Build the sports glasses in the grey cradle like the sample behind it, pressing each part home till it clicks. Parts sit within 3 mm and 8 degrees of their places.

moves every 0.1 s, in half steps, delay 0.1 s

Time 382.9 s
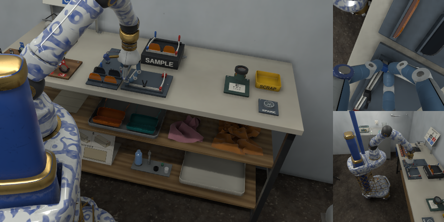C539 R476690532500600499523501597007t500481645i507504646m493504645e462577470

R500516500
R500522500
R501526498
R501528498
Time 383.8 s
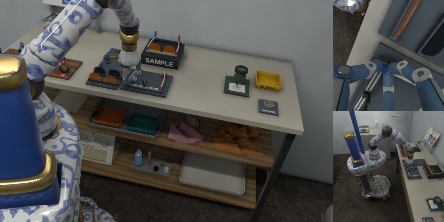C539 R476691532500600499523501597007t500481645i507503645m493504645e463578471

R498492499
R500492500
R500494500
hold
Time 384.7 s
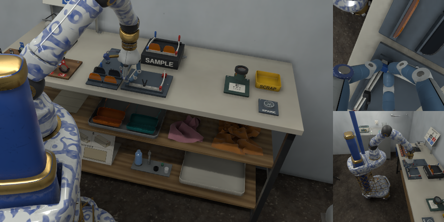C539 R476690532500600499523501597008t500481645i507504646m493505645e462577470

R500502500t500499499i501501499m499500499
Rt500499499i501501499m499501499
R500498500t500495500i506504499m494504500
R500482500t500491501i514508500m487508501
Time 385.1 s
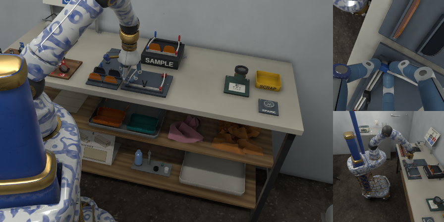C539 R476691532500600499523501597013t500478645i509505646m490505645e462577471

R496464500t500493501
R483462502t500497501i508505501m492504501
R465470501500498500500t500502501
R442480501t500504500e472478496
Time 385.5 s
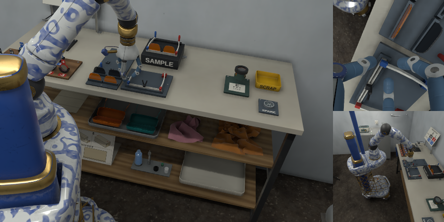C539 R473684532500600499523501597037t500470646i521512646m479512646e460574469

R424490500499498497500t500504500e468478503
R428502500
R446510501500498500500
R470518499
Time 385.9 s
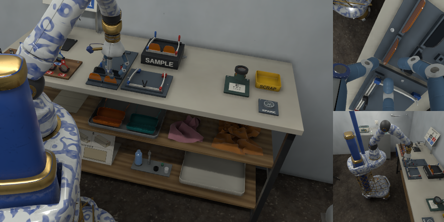C539 R459683532502600499521501598034t500475647i522513646m478512646e453569469

R488522500
R497516501
hold
R501500498
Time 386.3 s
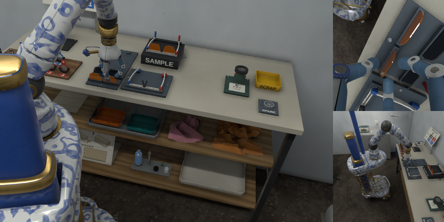C539 R456686532501600499521501598034t500475647i522513646m478512646e453570472

hold
Rt500503500i498499500m502499500
R501504498t500505500i496498500m504498500
R499506497t500505500
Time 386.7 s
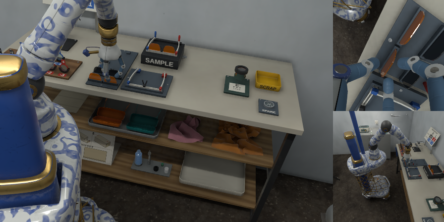C539 R457687532501600499521501598034t500475647i521512646m478512646e453570471

Rt500505500i496498500m504498500
Rt500505500i496498500m504498500
Rt500505500i496498500m504498500
Rt500505500i496498500m504498500
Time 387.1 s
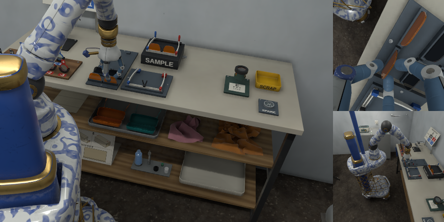C539 R456687531501600499521501598021t500483647i516510646m484510647e453570472

Rt500505500i496497500m504498500
Rt500505500i496497500m504497500
Rt500505500i496497500m504497500
Rt500505500i496498500m504497500
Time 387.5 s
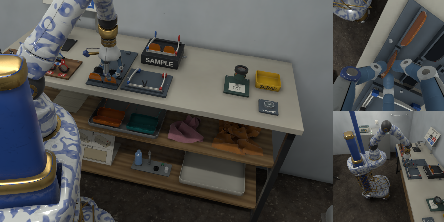C539 R456687531501600499521501598010t500489647i512507647m488507647e453570472

Rt500505500i495497500m505497500
Rt500500499i500500499m505497500
Ri501500499m506496499
Rt500504498i497498498m503498498
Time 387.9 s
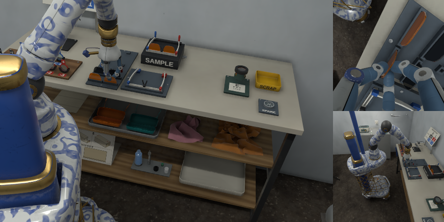C539 R456687531501600499521501598006t500490647i510506647m491506648e453570472

Rt500512495i487492494m512492492
R500498500t500520490i478487486m520487484
R500484500t500523486i475484481m525483479
R503468499m524484479
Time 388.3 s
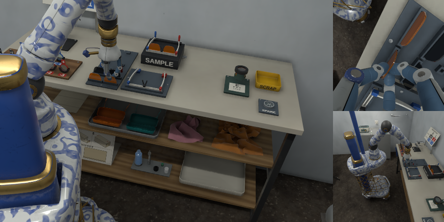C539 R456687531501600499521501598000t500492647i506505646m494505646e453570472

R512454500m524484480
R524444498497500501500
R548448493
R569458489
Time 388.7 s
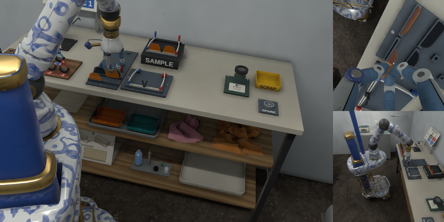C539 R459678531501600498521502598000t500493646i505505645m494505646e451567467

R591474486497500501500e531512478
R604486484e543524485
R612496481497500501500e545530489
R609502482e544532495
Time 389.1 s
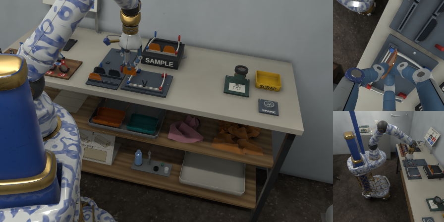C539 R477672528500600497521503598000t500493646i505505645m494505646e456569463

R595514483497502498500e541534501
R575526485
R549536491498500499500
R526540494
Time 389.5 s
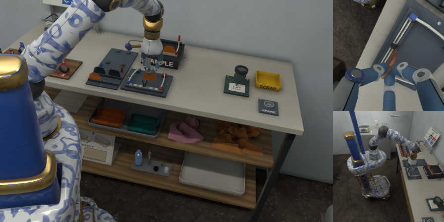C539 R497674525500600494522505597000t500493646i505505645m494505646e466576463

R512534500
R503526499
R500514500
hold
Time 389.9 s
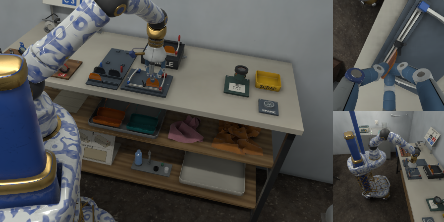C539 R501682524500600494522506597000t500493646i505505645m494505646e469580464

hold
hold
R498502499
R499506497
R501508498
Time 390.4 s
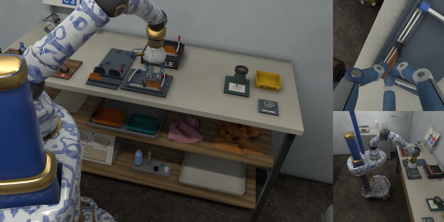C539 R501683524500600494522506597000t500493646i505505645m494505646e469581464

R501510498
R500510500
R500512500
R500514500
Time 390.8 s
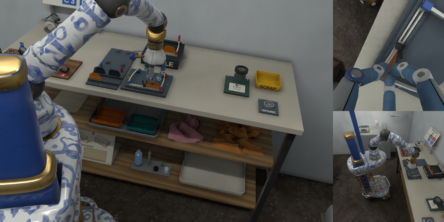C539 R501685524500600494522506597000t500493646i505505645m494505646e470581465

R500514500
R500518500
R500522500
hold
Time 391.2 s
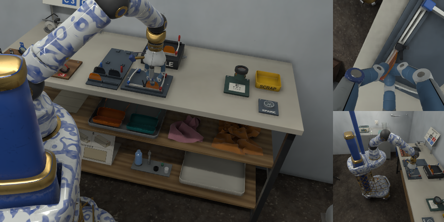C539 R501686524500600495522505597000t500493646i505505645m495505646e470582465

hold
R500514500
R500508500
R500500500
R500494500
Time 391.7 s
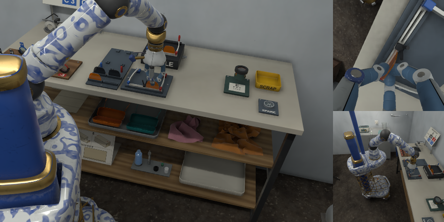C539 R501686524500600494522505597000t500493646i505506645m495505646e470582465

R500494500
hold
hold
R500498500
hold
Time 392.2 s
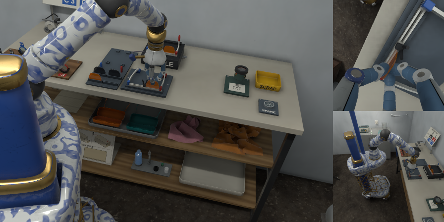C539 R501685524500600494522506597000t500493646i505506645m495506646e470581465

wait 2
R500502500t500511494i488492492m513491491
R500506500t500499500i499500500m501500500
Ri501500500m499500500
Rt500499500i501501500m499501500
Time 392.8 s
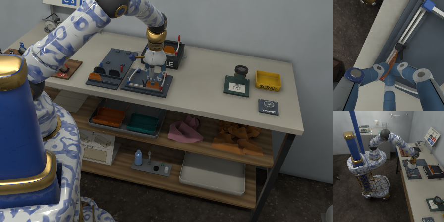C539 R501685524500600494522506597000t500493646i505506645m494506646e470582465

Rt500499499i502501499m499501499
Rt500498499i502501499m498501499
Rt500490499i508503500m493503499
Rt500487500i511504501m488504500
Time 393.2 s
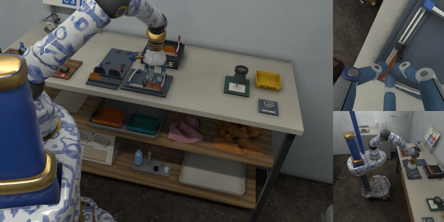C539 R501686524500600494522506597006t500489646i508508645m492508646e470582465

hold
R500496500t500495501m493502501
R497484501i503501501
R495472501
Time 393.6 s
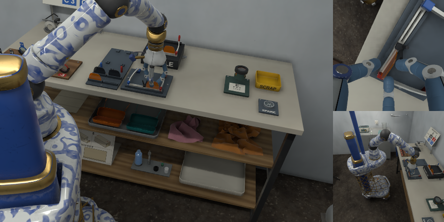C539 R501685524500600494522506597028t500477646i518511646m481511646e470582465

R479472504e489484491
R459482507
R430494513503500499500
R408498519
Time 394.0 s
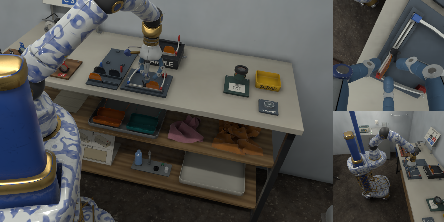C539 R497681525500600494522505597029t500478647i519512647m481511646e467578464

R396500521
R396500521502500501500
R397502519e465478512
R395502518502500501500e467482513
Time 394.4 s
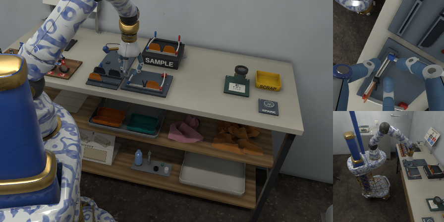C539 R473681529501600496522503598029t500478647i519512647m481511646e458572467

R394502520e464484519
R396500521502500501500e463486520
R404502519e466490522
R415508516502500501500e471494523
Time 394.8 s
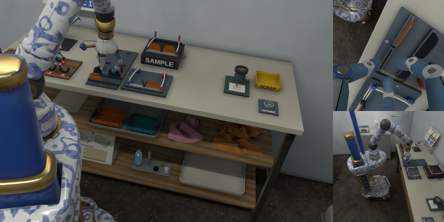C539 R451681533501600498522502598029t500478647i519512647m481511646e450568470

R436516512e482500524
R459524507e493508521
R483528502500498500500e502512517
R495526501
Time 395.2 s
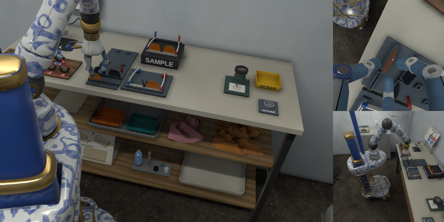C539 R439685535501600498522501598029t500478647i519512647m481511646e446568475

R500516500
hold
hold
hold
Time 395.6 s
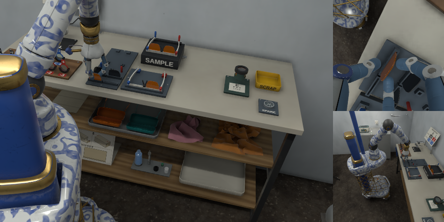C539 R439688535502600498521501598029t500478647i519512647m481511646e446570477

R499498502t500503500i497498500m502499500
Rt500505500i496497500m504498500
R500498500502500501500t500505500i495497500
Rt500505500i495497500m504498500
Rt500505500i495497500m504498500
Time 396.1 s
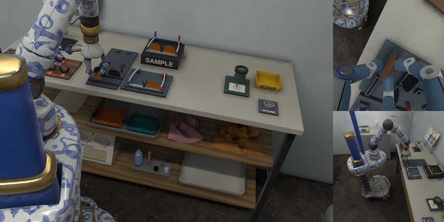C539 R439688535501600499521501598021t500482647i516509647m483510647e446570477

Rt500505500i495497500m504497500
Rt500505500i495497500m504497500
Rt500505500i495497500m504497500
Rt500505500i495497499m504498500
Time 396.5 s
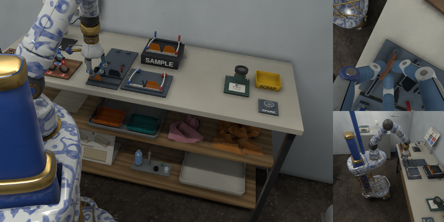C539 R439688535501600499521501598010t500488647i511506647m488507647e446569477

Rt500506500i494496499m505498500
Rt500500499m505497500
Rm505496499
Rt500504498m502498498
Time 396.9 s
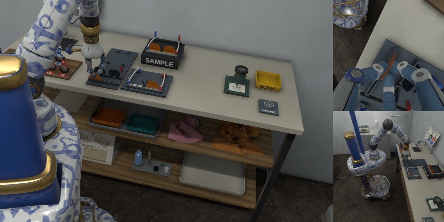C539 R439688535501600499521501598004t500490648i507505648m491506648e446569477

R500496500t500513494i487491491m511493492
R500484500t500521490i478486483m520488485
R503468499t500524485i473483476m526484479
R513456498t500523486
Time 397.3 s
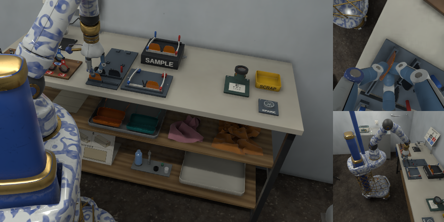C539 R439686535501600499521501598000t500492647i505505647m493505646e446569476

R525452496497500501500i474483478
R551458492i475483478m524485480
R573468489497500501500
R594482485497502501500
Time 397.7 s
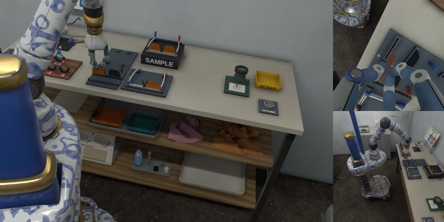C539 R445677534501600498521502598000t500493647i505505647m494505646e445566471

R607492483e543514481
R612498481497500501500e547520483
R610500480496500500500e545524486
R593506482
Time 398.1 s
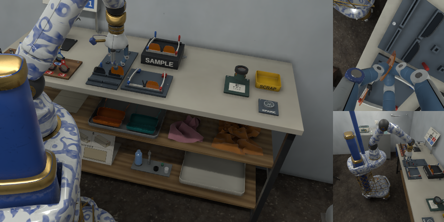C539 R466674531500600496522504598000t500493647i505505647m494505646e454568466

R572516486
R543528493
R521534496
R507532500
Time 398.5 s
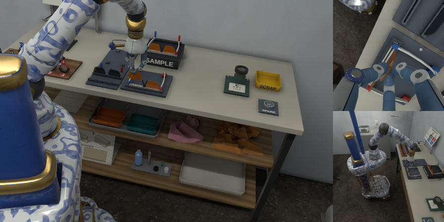C539 R482677528500600495522505597000t500493647i505505647m494505646e461573465

R501524498498500499500
R500514500
hold
hold
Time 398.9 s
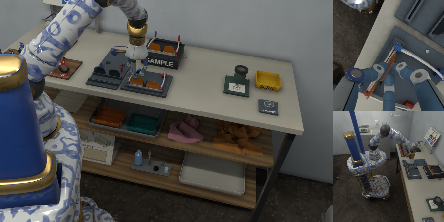C539 R483683528500600494522506597000t500493647i505505647m494505646e462576467

hold
R500500500502498501500
R500502500503498502500
R498506499503498502500
R498508499
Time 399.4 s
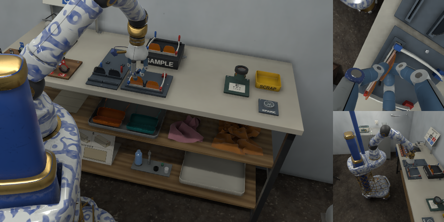C539 R483683528500600495521505598000t500493647i505505647m494505646e463576467

R500510500
R500510500
R500512500
R501514498
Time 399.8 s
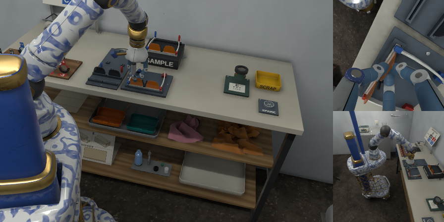C539 R483685528499600496520504598000t500493647i505505647m494505646e464576467

R501518498
R500520500
R500520500499500502500
R500518500
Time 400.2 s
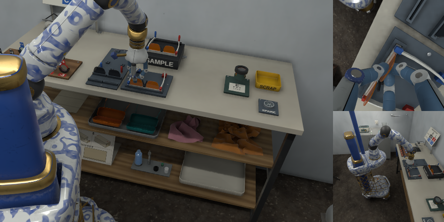C539 R483686528499600496520504598000t500493646i505505647m494505645e464577468

R500512500
R500506500
R500498500
R500492500
